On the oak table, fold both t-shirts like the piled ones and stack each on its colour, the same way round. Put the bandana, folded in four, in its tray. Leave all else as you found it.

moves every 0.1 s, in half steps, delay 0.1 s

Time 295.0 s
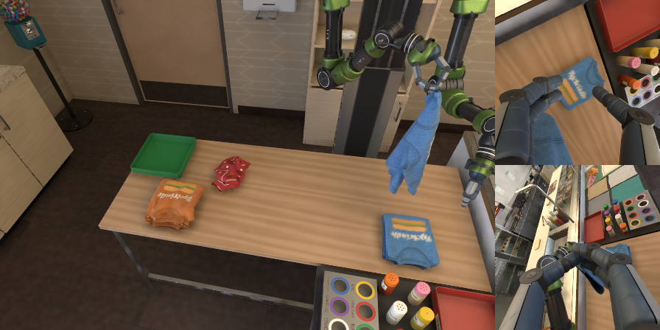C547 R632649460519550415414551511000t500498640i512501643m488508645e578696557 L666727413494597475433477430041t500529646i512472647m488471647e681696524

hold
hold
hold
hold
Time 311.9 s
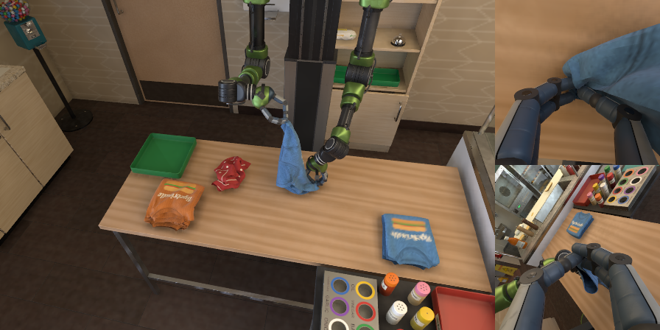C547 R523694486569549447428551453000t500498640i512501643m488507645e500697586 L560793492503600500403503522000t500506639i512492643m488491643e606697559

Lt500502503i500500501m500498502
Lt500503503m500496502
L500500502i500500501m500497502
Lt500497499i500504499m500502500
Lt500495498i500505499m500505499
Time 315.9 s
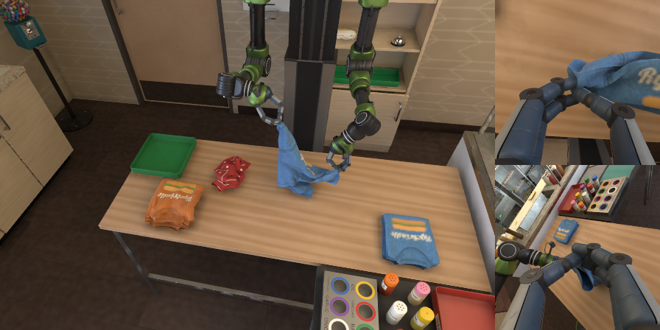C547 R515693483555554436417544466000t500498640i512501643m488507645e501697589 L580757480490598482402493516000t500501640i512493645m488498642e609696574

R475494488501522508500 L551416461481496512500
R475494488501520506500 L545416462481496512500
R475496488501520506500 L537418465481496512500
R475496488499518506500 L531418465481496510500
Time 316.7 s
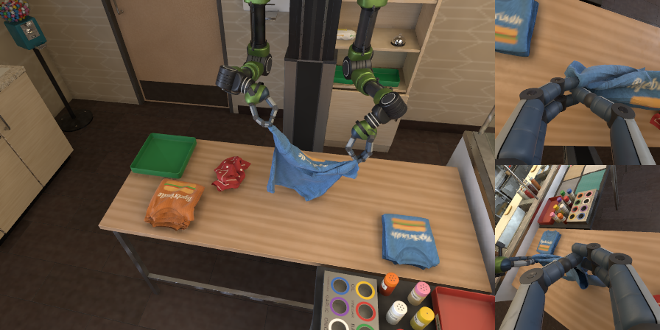C547 R508692479537558427409538484000t500498640i512501643m488507645e502697591 L590732469480591464402484514000t500501640i512494645m488498642e607696572

R477494486501518506500 L519422464481498512500
R477496486501516506500 L517422462481498510500
R477496486501516506500 L515420463481496512500
R477494486499516508500 L513420461481496512500
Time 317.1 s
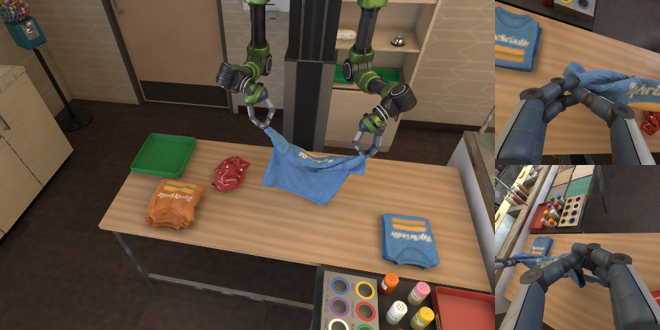C547 R503691476527560424406534493000t500498640i512501643m488507645e502697591 L593718461474585453403479515000t500501640i512494645m488498642e608697567

R475494484499518508500 L511420461479496512500
R475494484499518508500 L509422461479496512500
R475494484501518508500 L507422461479498512500
R475494484501518508500 L504420459479498510500
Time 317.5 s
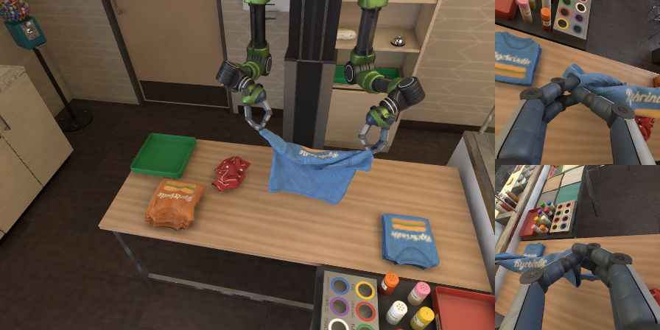C547 R500691473518560422405531501000t500498640i512501643m488507645e502697591 L594708456471578445404475515000t500501640i512494645m488498642e608697564

R474494482501518508500 L500422460479498510500
R474494482501518508500 L498422458477496512500
R476492482501516508500 L496426460479496512500
R483494487 L498444472483498508500
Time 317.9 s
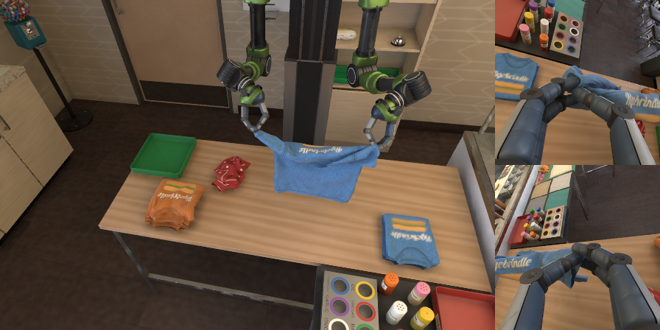C547 R495690470507562421404526512000t500498640i512501643m488507645e501697589 L594694448467568435406470517000t500501640i512494645m488498642e610697557

R490496495498506504500
L498486496
hold
hold
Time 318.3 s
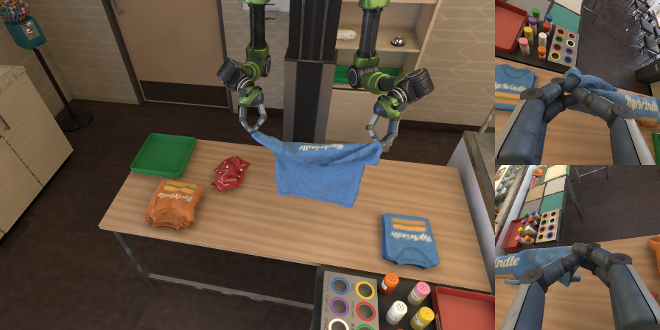C547 R493690469504561421404524514000t500498640i512501643m488507645e501697589 L594690445466565432406470518000t500501640i512494645m488498642e610697556

hold
hold
hold
hold
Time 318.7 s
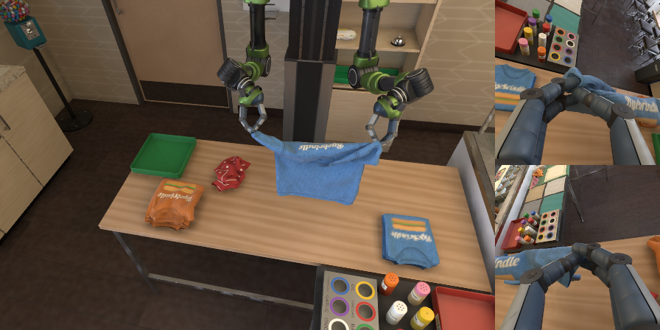C547 R493690469504561421404524514000t500498640i512501643m488507645e501697589 L594690445466565432406470518000t500501640i512494645m488498642e610697556

hold
hold
hold
hold
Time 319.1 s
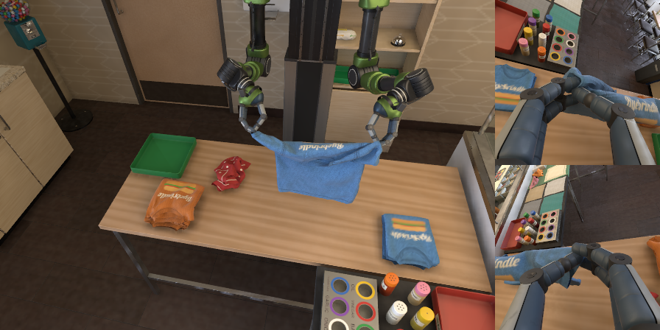C547 R493690469504561421404524514000t500498640i512501643m488507645e501697589 L594690445466565432406470518000t500501640i512494645m488498642e610697556

hold
hold
hold
hold
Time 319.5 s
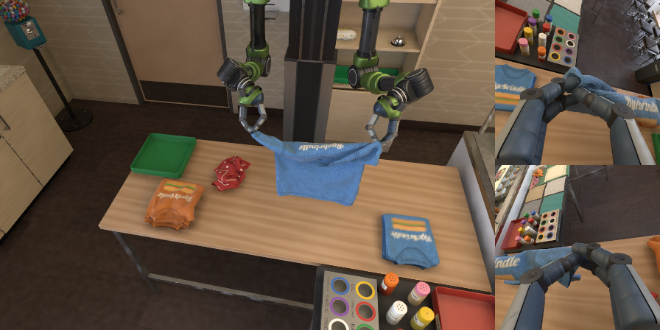C547 R493690469504561421404524514000t500498640i512501643m488507645e501697589 L594690445466565432406470518000t500501640i512494645m488498642e610697556

hold
hold
hold
hold
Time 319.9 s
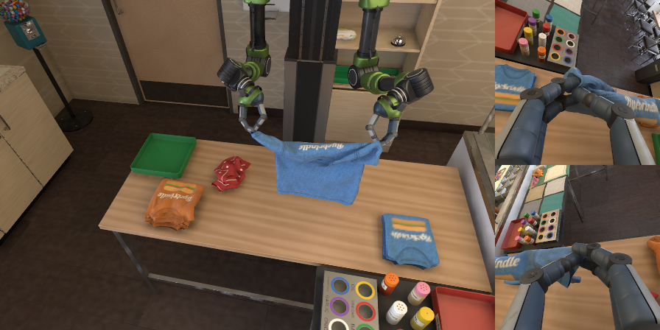C547 R493690469504561421404524514000t500498640i512501643m488507645e501697589 L594690445466565432406470518000t500501640i512494645m488498642e610697556

hold
hold
hold
hold
hold
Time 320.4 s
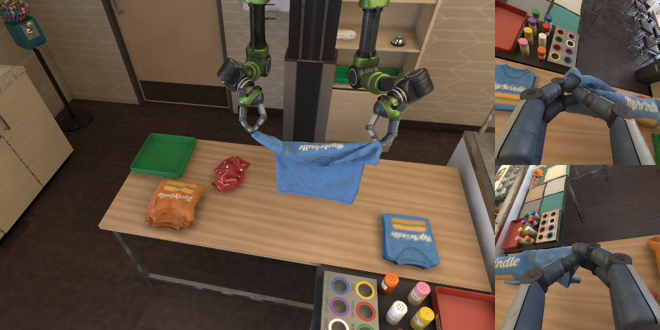C547 R493690469504561421404524514000t500498640i512501643m488507645e501697589 L594690445466565432406470518000t500501640i512494645m488498642e610697556

hold
hold
hold
hold
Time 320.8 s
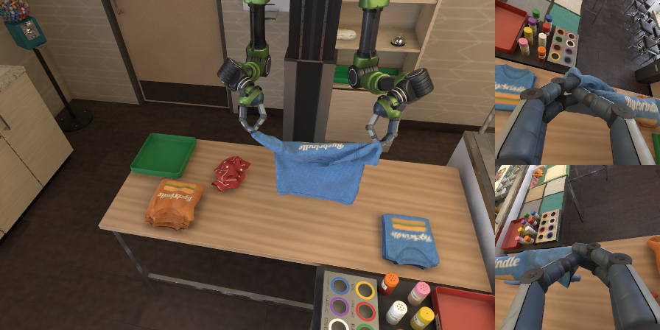C547 R493690469504561421404524514000t500498640i512501643m488507645e501697589 L594690445466565432406470518000t500501640i512494645m488498642e610697556

hold
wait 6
R500498498 L500498498
R494500472502502502500 L496498472
R489500443 L489498443500500498500
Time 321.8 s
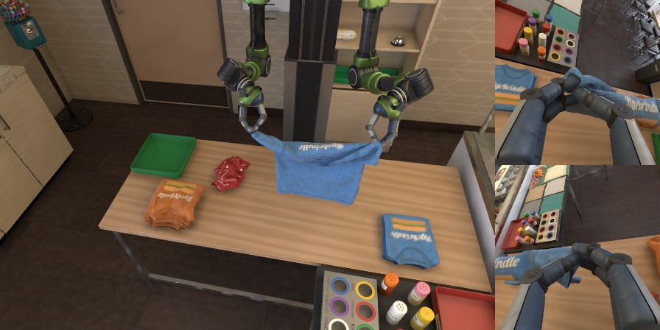C547 R493690468504561421404524514000t500498640i512501643m488507645e501697588 L593690444466565432406470518000t500501640i512494645m488498642e610696555

R485502419502502504500 L485500421500500496500
R484502409 L484502411500500496500
R482502411502502504500 L484504413498500496500
R483502419502502504500 L485502417498500496500
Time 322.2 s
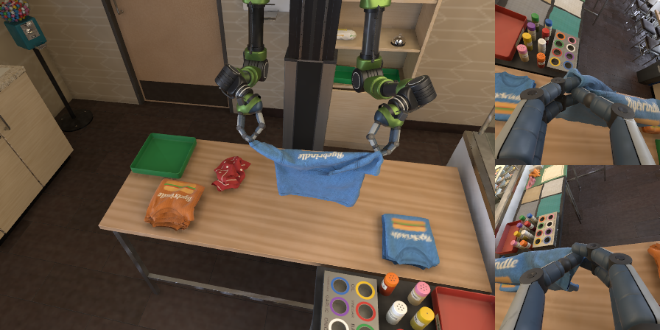C547 R491690456502562422404522515000t500498640i512501643m488507645e498696579 L591690433467566432406471518000t500501640i512494645m488498642e612695546

R485502425501502506500 L485502425498500496500
R488504431501502506500 L486504429498500496500
R488506433 L488506435498500496500
R486508437502502504500 L487508439498500496500
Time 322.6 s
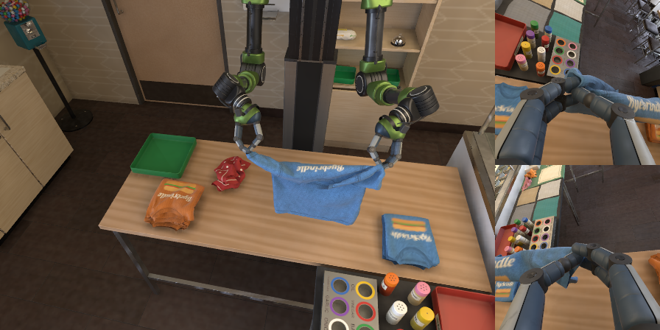C547 R489691444500563422403520517000t500498640i512501643m488507645e495694567 L589691420468566432405473519000t500501640i512494645m488498642e612693535

R487510443502502504500 L489508443498500496500
R490510451504502504500 L489510449498498496500
R492510459 L492512459500498496500
R493510466502502504500 L493512466500498496500
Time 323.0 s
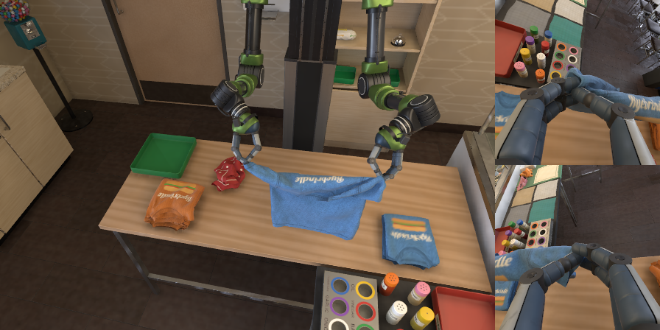C547 R487693434498565424403518518000t500498640i512501643m488507645e493691559 L587693410470566431405475519000t500501640i512494645m488498642e612690528

R494512474502502504500 L494512474
R496514480502502504500 L494514480498500496500
R497520486504502502500 L497520486500500496500
R497526492504502502500 L497524490
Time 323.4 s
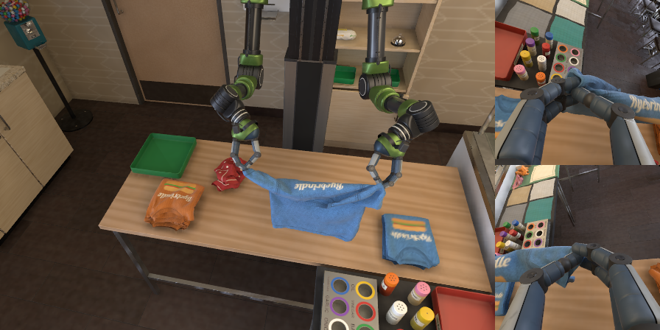C547 R486696429496566425403515519000t500498640i512501643m488507645e492690554 L586696406471566431404478518000t500501640i512494645m488498642e612688524

R497536494504502502500 L497534494502498496500
R498544496506500501500 L498544496504498496500
R500554498506500501500 L498554498506498495500
R500558498506500501500 L498558498506500495500
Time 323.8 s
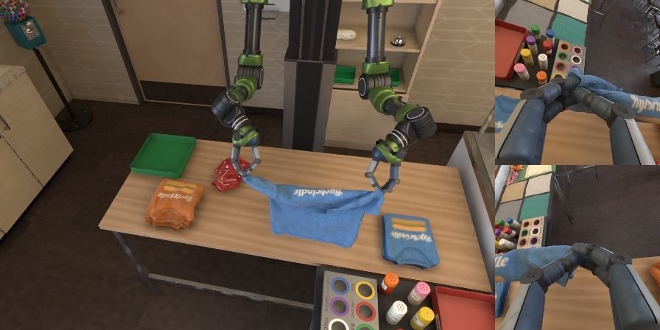C547 R485702428495568427403514520000t500498640i512501643m488507645e492689554 L586701404473568431404479517000t500501640i512494645m488498642e612688524

R500562498508500501500 L500562500508500495500
R500562500508502501500 L500562502508500495500
R501562508508500501500 L501562508508498495500
R504562518508500501500 L503560516508498495500
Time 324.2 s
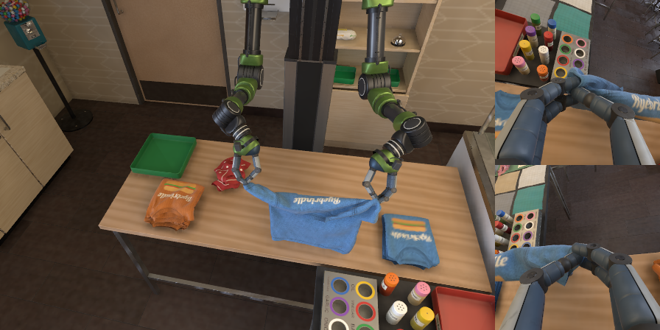C547 R485713428494571430403512521000t500498640i512501643m488507645e492689554 L586713404475571434403481516000t500501640i512494645m488498642e611688524

R507562532510500501500 L507562532508498495500
R510562545510502501500 L510562545508500495500
R513566561510502501500 L513566561508500495500
R516568573510500501500 L514566571510500495500
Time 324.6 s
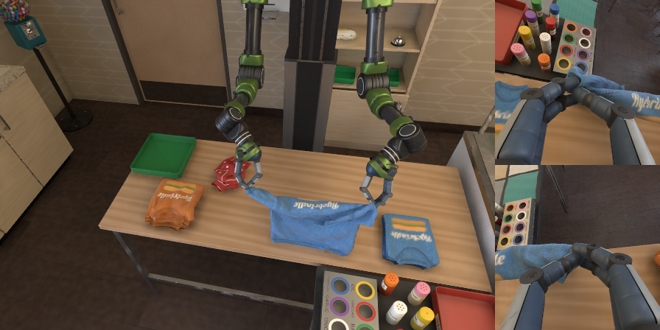C547 R486722432493574433403511522000t500498640i512501643m488507645e493691556 L587722408477574437403483515000t500501640i512494645m488498642e611690527

R519568583510500501500 L517568583510500495500
R520568587512500501500 L518566589510500495500
R520568591512500501500 L518568593511498493500
R520568593512500501500 L520568593511498493500
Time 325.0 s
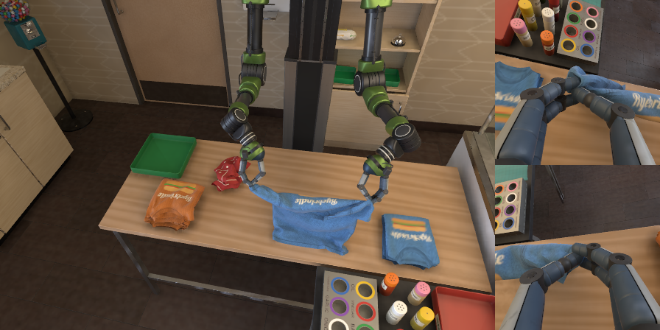C547 R490733445493578438403509523000t500498640i512501643m488507645e496694566 L590733421479578441402484514000t500501640i512494645m488498642e611693536

R520568591512500499500 L520568591511498493500
R520568587512502499500 L520568587510500495500
R517568583512502501500 L517568583510500495500
R517568581512502501500 L517568581511500493500
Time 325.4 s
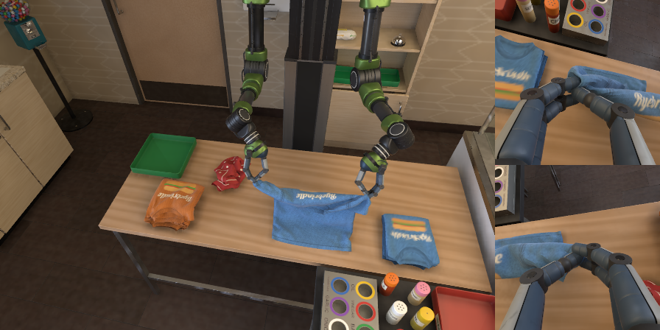C547 R493745460493582444403508524000t500498640i512501643m488507645e499696580 L594745437482582446402487512000t500501640i512494645m488498642e610696550

R517568579514500501500 L517568579511500493500
R519568579514500501500 L517568579511498493500
R519568581514500503500 L517568581511498493500
R519568581514500503500 L517568581511498493500
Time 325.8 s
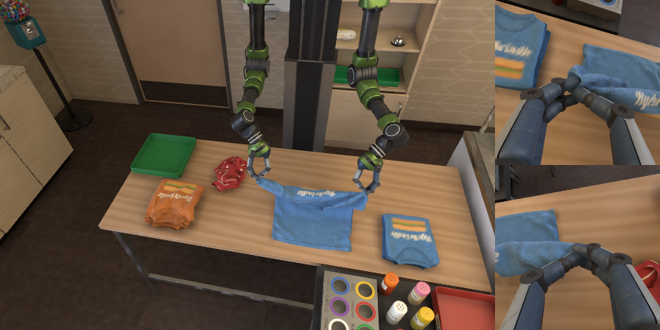C547 R496755471492586449403505525000t500498640i512501643m488507645e500697586 L596755447485586450401490511000t500501640i512494645m488498642e609697557

R519566581514502501500 L517566581511500493500
R517566579514502501500 L517564579513500493500
R517562579514502499500 L517562577513500493500m500514493
R517558577512500499500 L517558575514498495500
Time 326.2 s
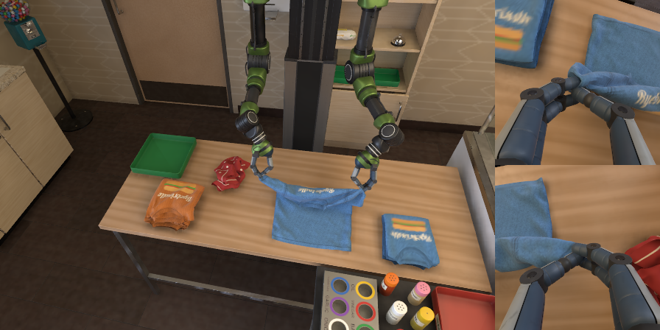C547 R499766483491589456403503526000t500498640i512501643m488507645e502697594 L599766460489589456401493511000t500501640i512494645m488498642e608697565

R517554575512500499500 L515554575512498495500
R516548569512500499500 L514548569512500497500t500482489i500521489
R511534551 L511534551
L507518530
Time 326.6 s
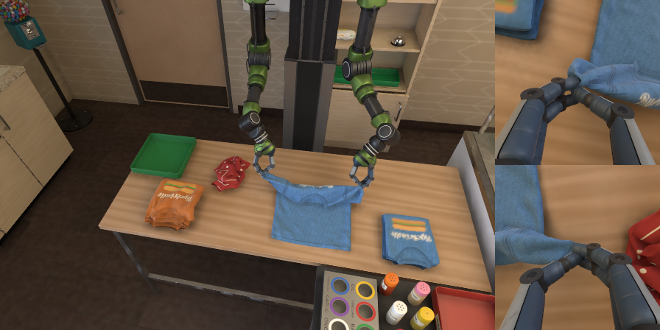C547 R501774494491592462403502526000t500498640i512501643m488507646e503696601 L601774471491592462401495510000t500500640i512494645m488498643e607697570

Rt500519488
hold
hold
hold
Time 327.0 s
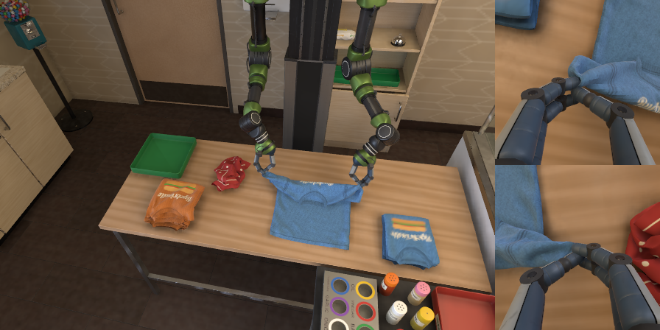C547 R502776497492593463403502526000t500498640i512501643m488507646e503696602 L602776473491593463401495510000t500500640i512494645m488498643e606696572

hold
R506512524504500498500 L504512524504500498500
R510526543508500497500 L510526543508500497500
R513536561512500497500 L513536561512500497500
R514538565512500497500m500478488 L514536565512500497500m500515492
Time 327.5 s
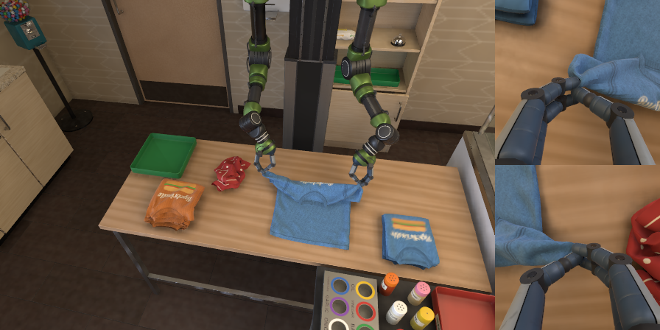C547 R502778499492593465403502526000t500499640i512501643m488507646e504696603 L603778476492593465401495510000t500500640i512494645m488498643e606696573

R516536563512500497500 L514536565512500497500
R513532561512500497500 L513532561512500497500
R513530557512500497500 L513528555512500497500
R513526553510500497500 L511526551512500497500
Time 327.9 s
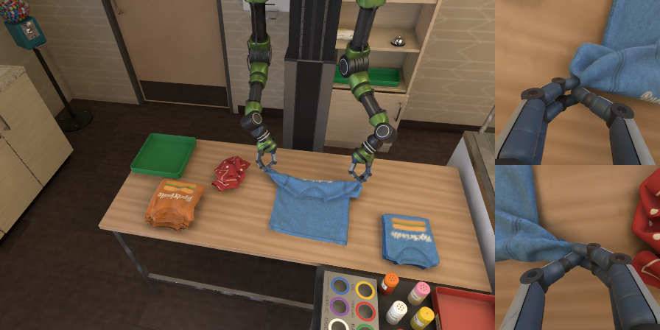C547 R505784509494596471403502526000t500499640i512501643m488507646e504695607 L605783486493595471401496510000t500500640i512494645m488498643e605696576

R512522549510500497500 L510524549510498497500
R510520547510500499500 L510520545510500497500
R510516543508500499500 L510518543508500497500t500482488
R507514537508500499500 L508514539508500499500
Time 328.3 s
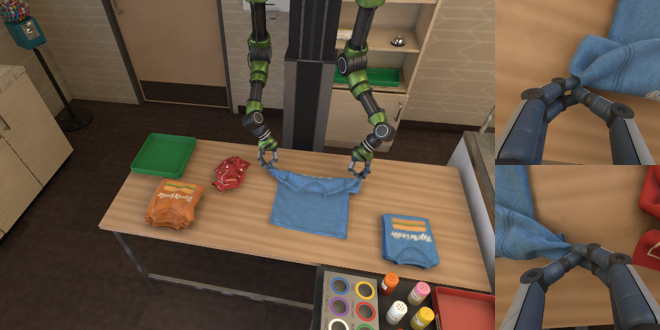C547 R507788517495597476404502526000t500499640i512501643m488507646e505694611 L607787493495597476400497509000t500500640i512494645m488498643e603695579

R506510528 L504510528
L503504516
hold
hold
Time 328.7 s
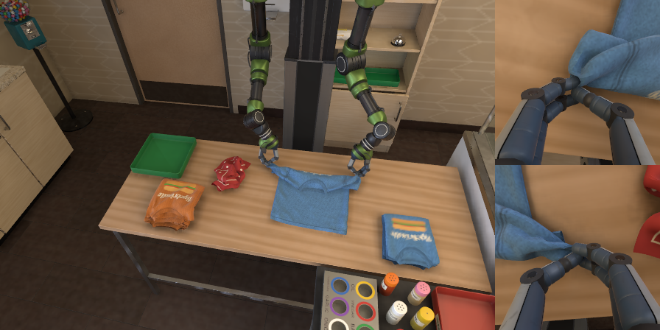C547 R508790522495598480404501526000t500499640i512501643m488507646e505694613 L608789499495598479400497509000t500500640i512494645m488498643e602695580

hold
hold
hold
hold
R500500500
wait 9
R496504502504500498500 L502506502504500498500
R492510505508500497500 L506510501510500497500
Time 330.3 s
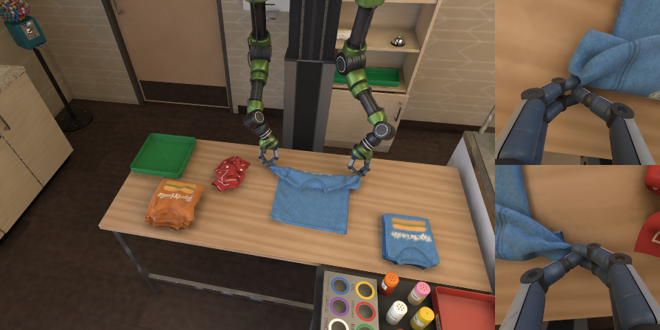C547 R508790522495598480404501526000t500499640i512501643m488507646e505694613 L608789499495598480400497509000t500500640i512494645m488498643e602695580

R488512505512500497500 L508512501512500497500
R488512505512500497500 L510510499512500497500
R490506503 L508508501
R490504503506500499500 L508504499506500499500t500482489
